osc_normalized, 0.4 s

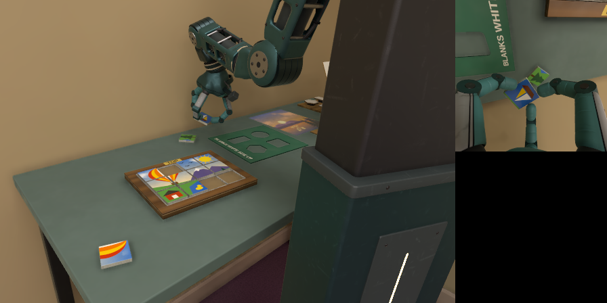R 461 118 68, 15 28 -95, 19 93 30, 42, tips 0 -34 139, 17 10 132, -29 17 138. Base. Camera -409 350 376, 85 -31 -42, -33 -94 4

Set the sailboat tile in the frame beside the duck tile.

[-0.263, 0.054, -0.005, -0.137, 0.057, 0.439, 0.64, 0.000, 0.000, 0.000, 0.000, 0.000, 0.000, 0.006, 0.000, 0.000, 0.000, 0.000, 0.000]
